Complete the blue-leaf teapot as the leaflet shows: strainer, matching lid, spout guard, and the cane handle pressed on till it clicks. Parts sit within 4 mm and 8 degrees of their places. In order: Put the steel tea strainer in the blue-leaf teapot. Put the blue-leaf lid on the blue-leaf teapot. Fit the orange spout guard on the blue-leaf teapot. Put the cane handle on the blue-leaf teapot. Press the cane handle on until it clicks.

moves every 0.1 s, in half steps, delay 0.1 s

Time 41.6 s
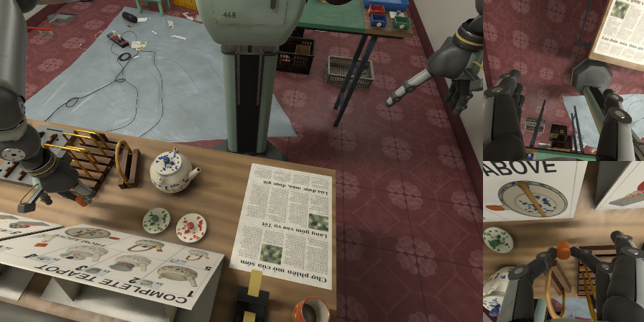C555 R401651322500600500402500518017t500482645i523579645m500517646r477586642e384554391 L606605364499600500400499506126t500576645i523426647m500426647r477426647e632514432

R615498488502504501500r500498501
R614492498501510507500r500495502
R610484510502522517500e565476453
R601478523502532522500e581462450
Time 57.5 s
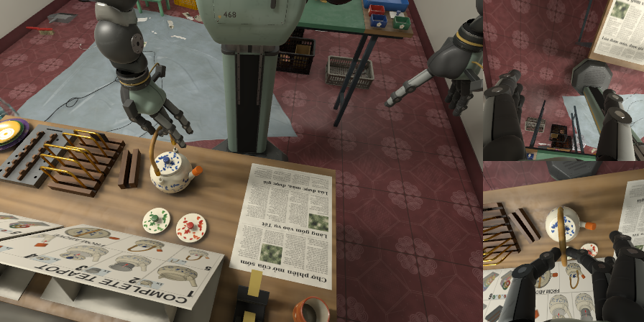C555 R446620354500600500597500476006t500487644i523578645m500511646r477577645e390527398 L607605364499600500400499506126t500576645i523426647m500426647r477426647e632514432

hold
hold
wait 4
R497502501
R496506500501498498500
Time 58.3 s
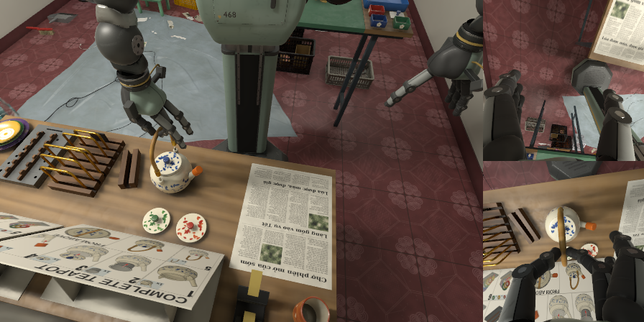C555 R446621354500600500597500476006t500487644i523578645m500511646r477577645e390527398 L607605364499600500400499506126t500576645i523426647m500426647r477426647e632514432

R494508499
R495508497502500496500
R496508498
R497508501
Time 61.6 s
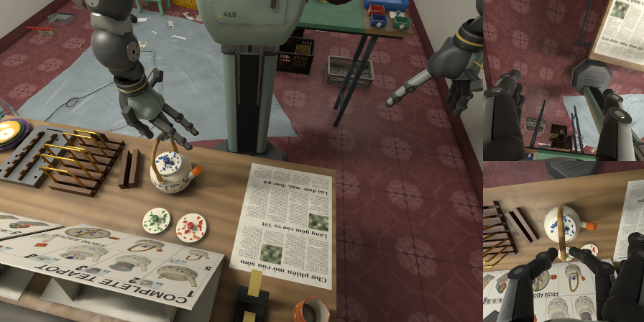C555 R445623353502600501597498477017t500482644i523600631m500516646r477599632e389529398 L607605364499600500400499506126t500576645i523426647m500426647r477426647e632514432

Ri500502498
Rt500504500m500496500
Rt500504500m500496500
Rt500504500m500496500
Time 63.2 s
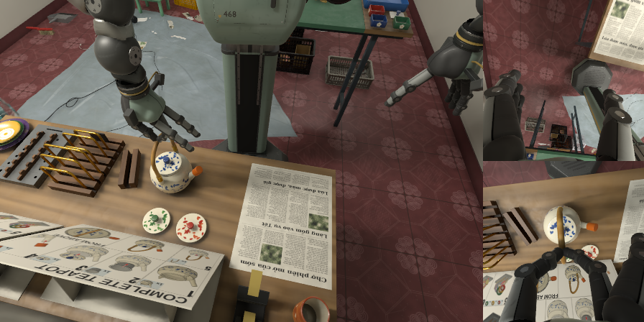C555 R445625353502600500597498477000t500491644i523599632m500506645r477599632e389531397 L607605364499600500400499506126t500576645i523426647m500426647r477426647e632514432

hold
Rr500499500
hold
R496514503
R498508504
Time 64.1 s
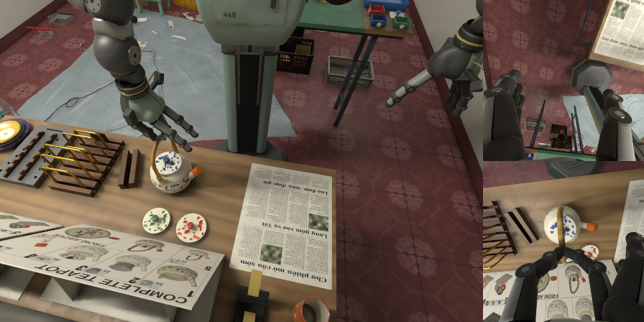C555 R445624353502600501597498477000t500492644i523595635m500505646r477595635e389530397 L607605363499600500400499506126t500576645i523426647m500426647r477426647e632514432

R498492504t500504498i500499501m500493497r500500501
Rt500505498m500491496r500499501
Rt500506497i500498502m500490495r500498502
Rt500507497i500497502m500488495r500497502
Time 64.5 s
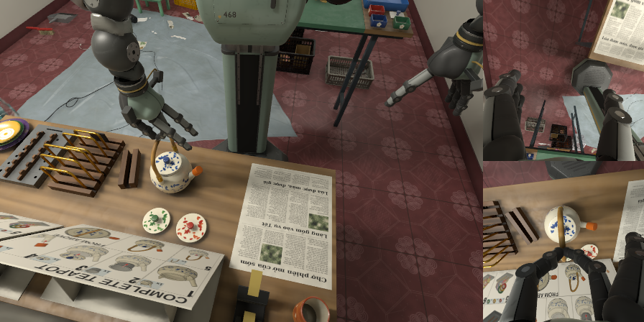C555 R445623353502600501597498477000t500492644i523594636m500505646r477594636e389530398 L607605364499600500400499506126t500576645i523426647m500426647r477426647e632514432

Rt500508497i500497502m500487494r500497502
Rt500509496m500486493r500497502
Rt500507497m500489494r500499501
Rt500499499i500505497m500499498r500504497
Rt500490500i500509493m500510500r500509493
Rt500487501i500510492m500513501r500510492
Rt500489501i500505495
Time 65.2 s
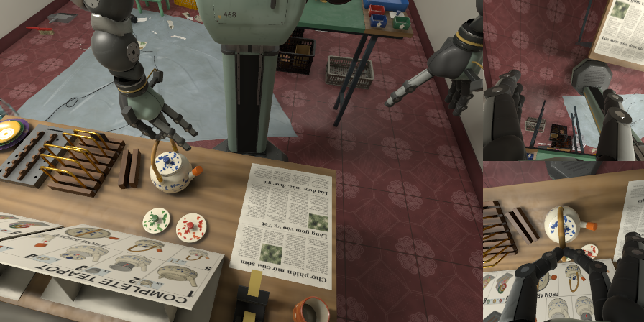C555 R445623353502600501597498477007t500486644i523598633m500511646r477599632e389530398 L607605364499600500400499506126t500576645i523426647m500426647r477426647e632514432

hold
Ri500504496
Rt500499500i500504496
R499502502t500501500i500504496m500499500
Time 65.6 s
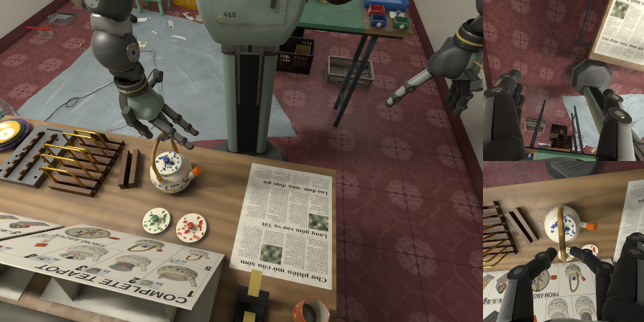C555 R445623353502600501597498477021t500480645i523599633m500518647r477602630e389530398 L607605364499600500400499506126t500576645i523426647m500426647r477426647e632514432

R499506502t500501500m500499500
R499510502
R499514502
R499514502
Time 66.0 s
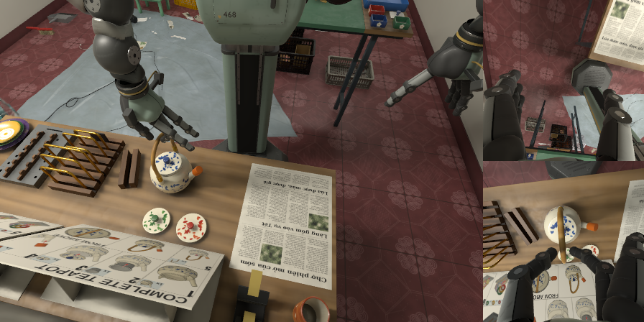C555 R445625353502600501597498477019t500481645i523598633m500517647r477602630e389531397 L607605364499600500400499506126t500576645i523426647m500426647r477426647e632514432

R501510503i500504496
R500506504
R498502504
hold
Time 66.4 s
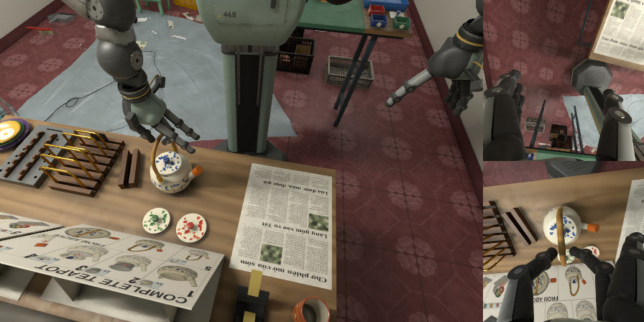C555 R445627353502600501597498477019t500481645i523598633m500517647r477602630e389532396 L607605364499600500400499506126t500576645i523426647m500426647r477426647e632514432

Ri500504496
hold
Rt500504500i500505496m500496500
Rt500505500m500495500
Rt500505500m500495500
Rt500505500m500494500
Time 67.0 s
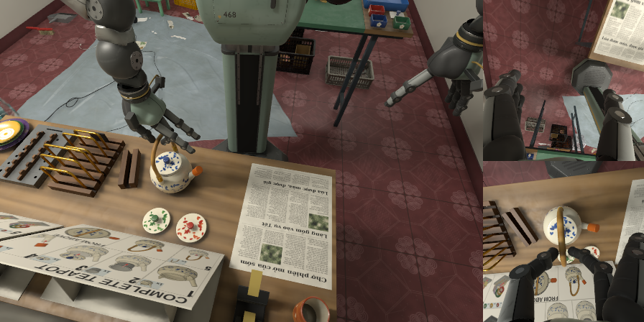C555 R445627353502600501597498477011t500485645i523601631m500513647r477602630e389532396 L607605364499600500400499506126t500576645i523426647m500426647r477426647e632514432

Rt500501500m500495500
Rm500494500
Rt500504499m500495498
Rt500508497i500498501m500490495r500496503
Rt500513495i500495504m500485492r500494505
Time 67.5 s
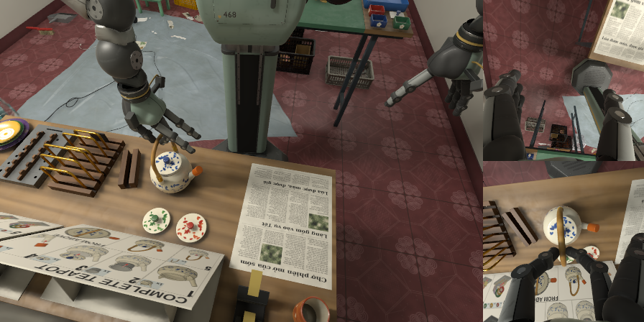C555 R445627353502600501597498477007t500485645i523601631m500510647r477601630e389532396 L607605364499600500400499506126t500576645i523426647m500426647r477426647e632514432

Ri500492506m500485492r500494505
Rt500512495i500494505m500484492r500494505
R499494502i500496503r500494505e504492500
Rr500493505
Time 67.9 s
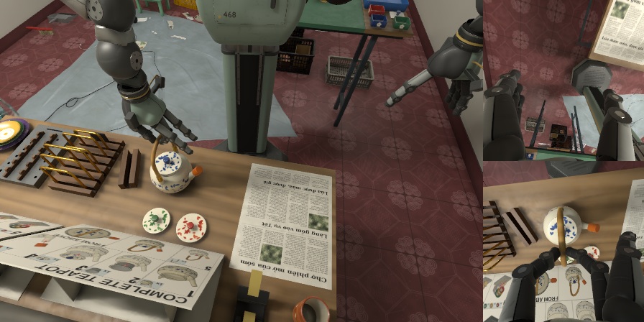C555 R445627353502600501597498477006t500486645i523590639m500510647r477594636e389531397 L607605363499600500400499506126t500576645i523426647m500426647r477426647e632514432

Ri500499500r500493504
hold
Rr500494503
Ri500502499r500493504
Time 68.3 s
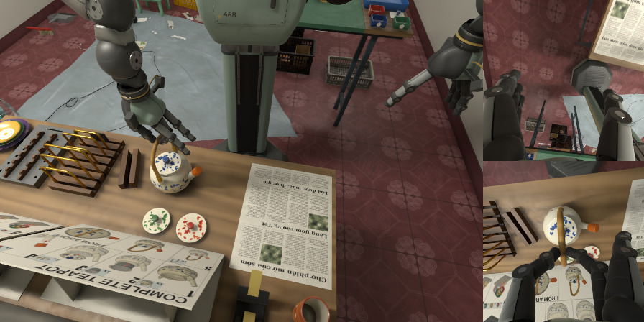C555 R445627353502600501597498477006t500486645i523585642m500510647r477587640e389531397 L607605363499600500400499506126t500576645i523426647m500426647r477426647e632514432

R499498502
Rr500493503
hold
hold
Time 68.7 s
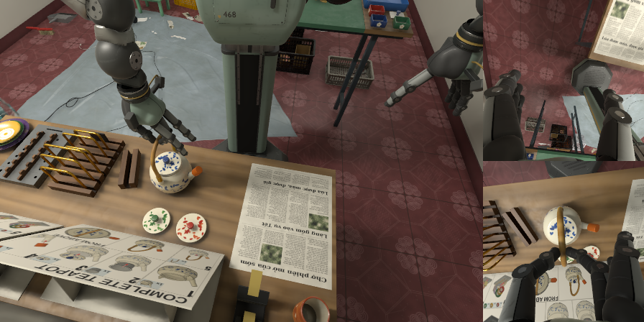C555 R444627353502600501597498477006t500486645i523588640m500510647r477578645e389531397 L607605364499600500400499506126t500576645i523426647m500426647r477426647e632514432

R501496503t500507497m500490496
Rt500501500i500499500m500498500r500502500
Rt500499500m500501500r500502499
hold
Rt500499499m500501499
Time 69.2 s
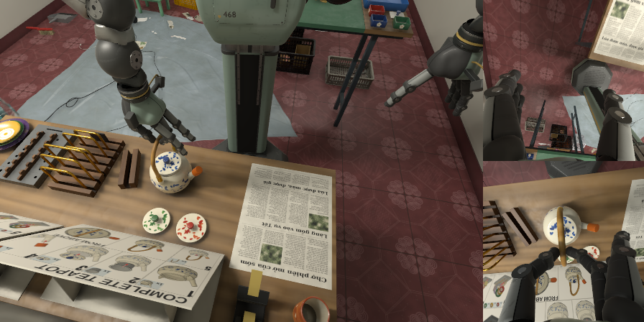C555 R445627353502600501597498477009t500484646i523584643m500511647r477579644e389531397 L607605364499600500400499506126t500576645i523426647m500426647r477426647e632514432

R499496502r500501500
R499488502t500497499i500505497m500504500
R498480504t500493499i500509494m500508500r500509495
R498472504t500489500i500514490m500511500r500514492
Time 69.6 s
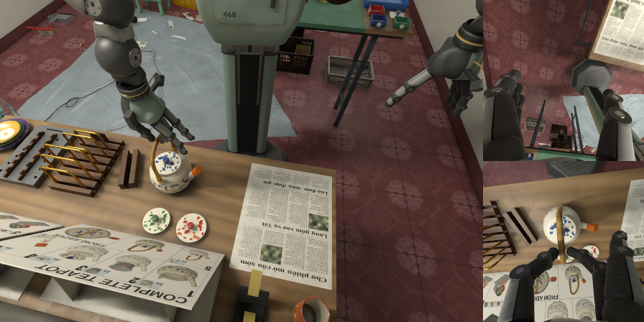C555 R445624353502600501597498477015t500482645i523585643m500514647r477582643e389530397 L607605363499600500400499506126t500576645i523426647m500426647r477426647e632514432

R498462508t500488500i500511492m500513500r500514492
R498446521t500488500i500515488m500513500r500513491
R495432536t500488500m500513500r500509493e495460540
R493428553t500488500m500512500r500505496e494450555
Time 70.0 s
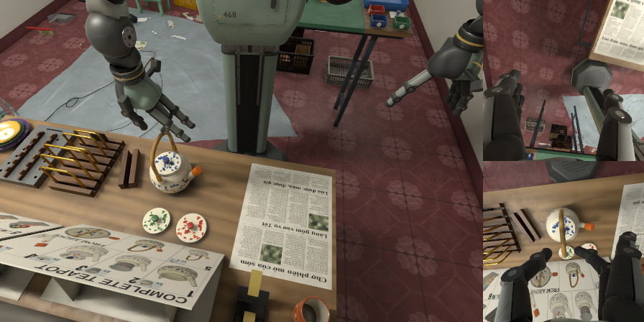C555 R444611358502600500597498477046t500467645i523596635m500531647r477598633e387524403 L607605363499600500400499506126t500576645i523426647m500426647r477426647e632514432

R492434559t500487500i500506495m500512500e489460555
R493448553t500487500i500506495m500512500r500504497e491470547
R494466537t500487500m500512500e498474538
R497484519t500491500m500509500e503484520
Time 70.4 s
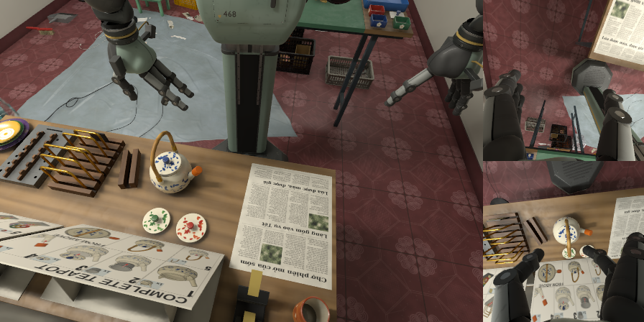C555 R443602368502600500597498477070t500455645i523600631m500543647r477601631e385517415 L607605364499600500400499506126t500576645i523426647m500426647r477426647e632514432

R499494506t500495500r500502498
Ri500501499
hold
hold
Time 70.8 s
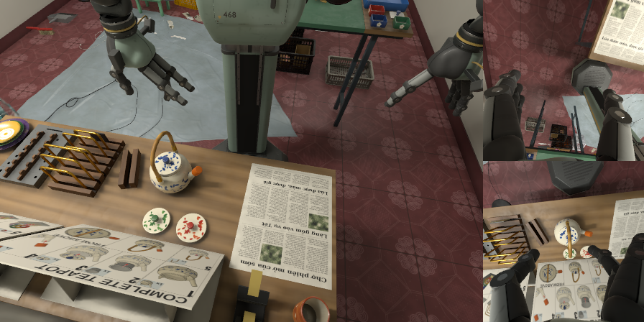C555 R443601368502600501597498477079t500451645i523602630m500548647r477601631e386516416 L607605363499600500400499506126t500576645i523426647m500426647r477426647e632514432

Ri500501499
hold
Ri500502498
hold
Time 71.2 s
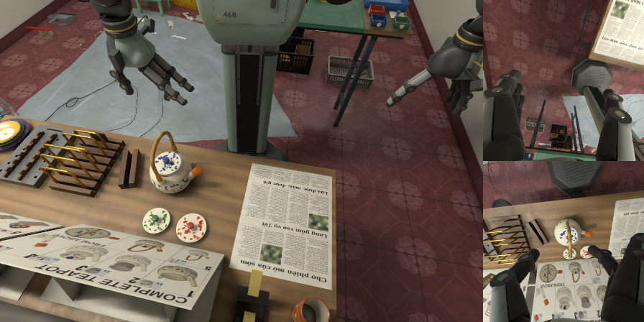C555 R443601368502600501597498477079t500451645i523601631m500548647r477601631e386516415 L607605364499600500400499506126t500576645i523426647m500426647r477426647e632514432

hold
hold
hold
hold
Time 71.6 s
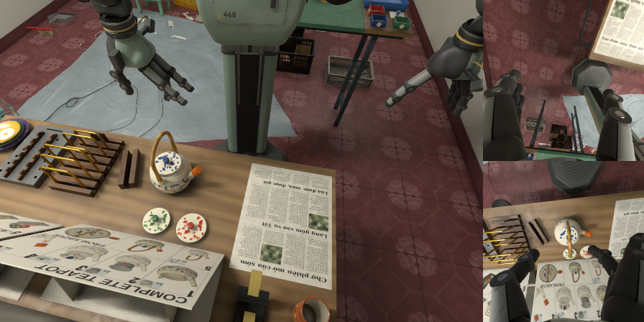C555 R443601368502600501597498477079t500451645i523601631m500548647r477601631e386516415 L607605364499600500400499506126t500576645i523426647m500426647r477426647e632514432

hold
hold
hold
hold
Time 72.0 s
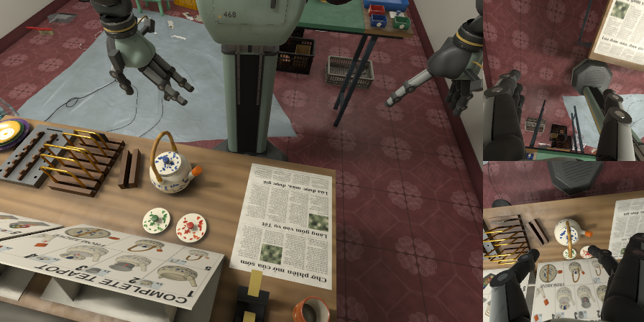C555 R443601368502600501597498477079t500451645i523601631m500548647r477601631e386516415 L607605364499600500400499506126t500576645i523426647m500426647r477426647e632514432

done
